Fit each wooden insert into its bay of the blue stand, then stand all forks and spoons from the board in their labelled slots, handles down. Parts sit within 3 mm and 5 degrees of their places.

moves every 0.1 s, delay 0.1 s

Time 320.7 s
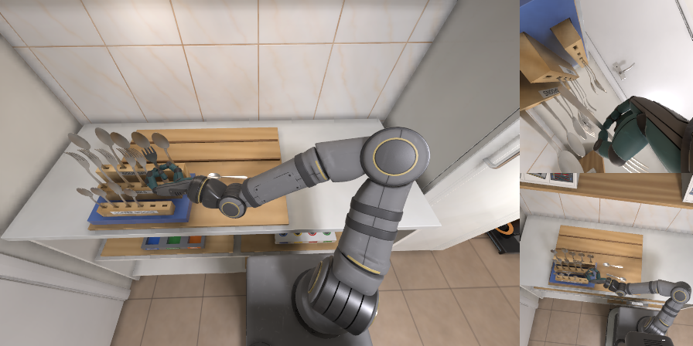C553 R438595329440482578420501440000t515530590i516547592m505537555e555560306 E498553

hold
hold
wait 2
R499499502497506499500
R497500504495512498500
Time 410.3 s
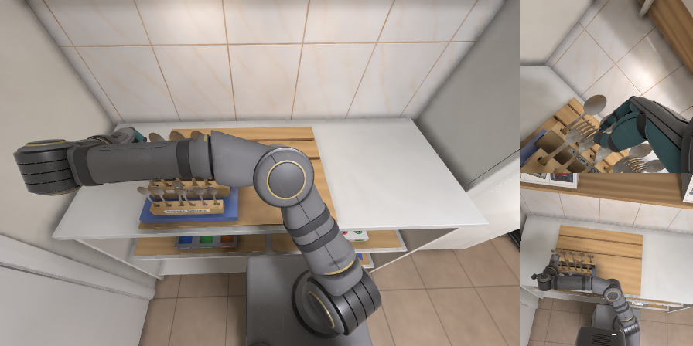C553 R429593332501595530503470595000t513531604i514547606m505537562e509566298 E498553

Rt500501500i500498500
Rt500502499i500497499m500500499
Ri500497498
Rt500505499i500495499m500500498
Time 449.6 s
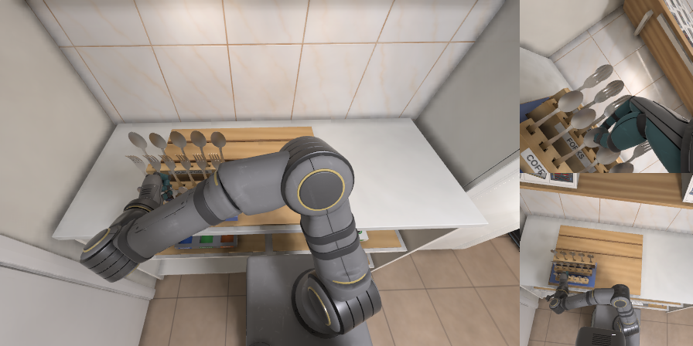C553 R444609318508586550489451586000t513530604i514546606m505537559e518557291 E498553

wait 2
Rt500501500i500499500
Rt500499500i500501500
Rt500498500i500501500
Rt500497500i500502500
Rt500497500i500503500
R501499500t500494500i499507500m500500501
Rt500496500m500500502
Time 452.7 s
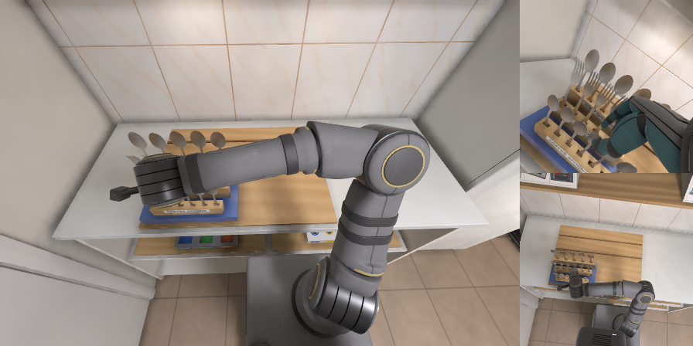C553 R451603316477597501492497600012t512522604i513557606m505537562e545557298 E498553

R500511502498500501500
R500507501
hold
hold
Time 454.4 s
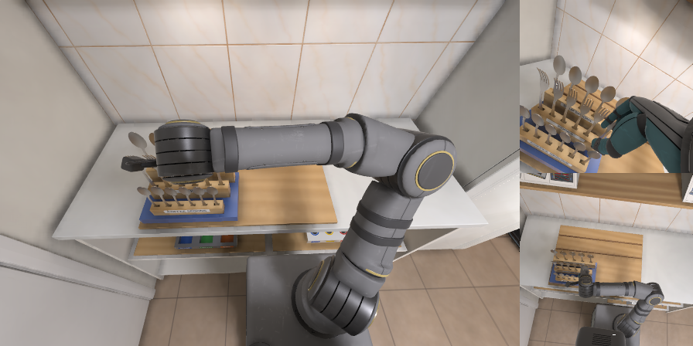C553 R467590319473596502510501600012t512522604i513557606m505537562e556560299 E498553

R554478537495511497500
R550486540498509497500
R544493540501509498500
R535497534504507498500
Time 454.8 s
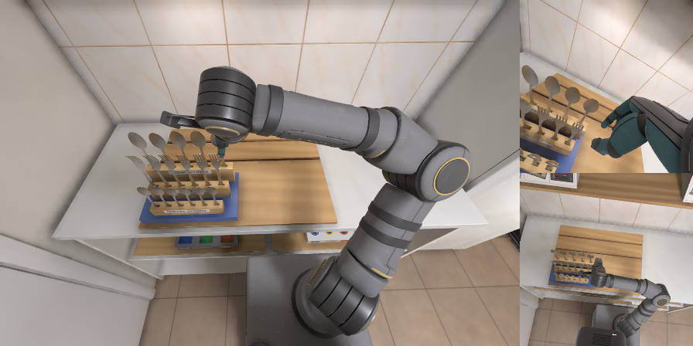C553 R481581328475597500520505598012t512522604i513557606m505537562e563563299 E498553

R526499526505506499500
R516499516
R509499508
hold
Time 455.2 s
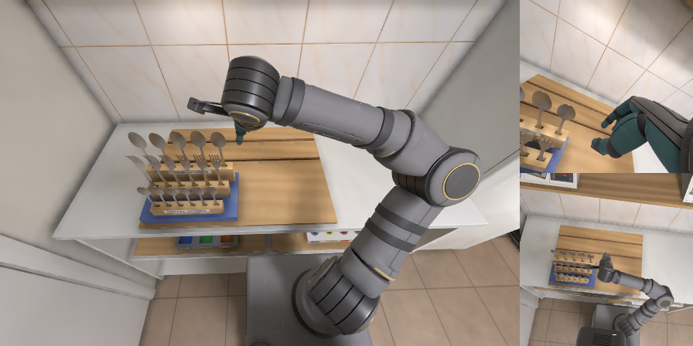C553 R489581336476597506526501597012t512522604i513557606m505537562e568565298 E498553

hold
hold
hold
hold
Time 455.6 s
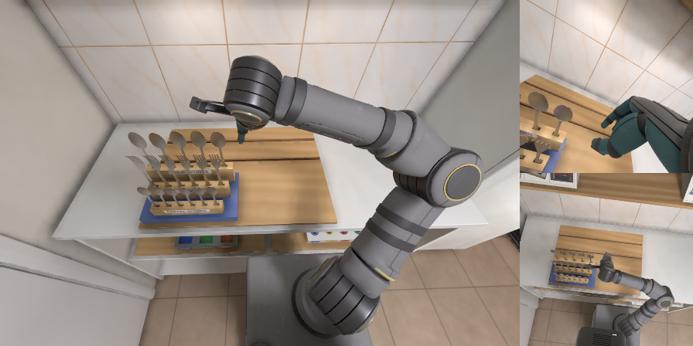C553 R490581336476597506526500597012t512522604i513557606m505537562e569565298 E498553

hold
R500500500
hold
hold
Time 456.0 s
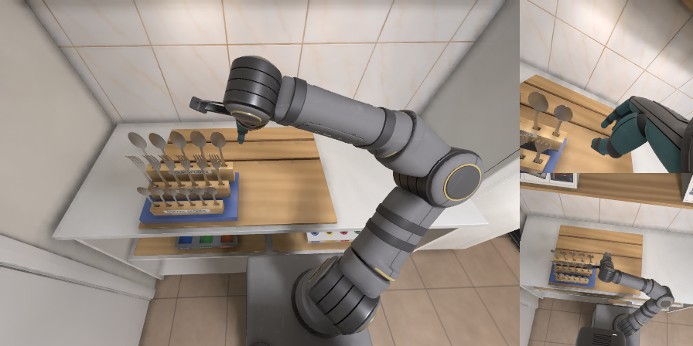C553 R489581336476597506526500597012t512522604i513557606m505537562e569565298 E498553

done
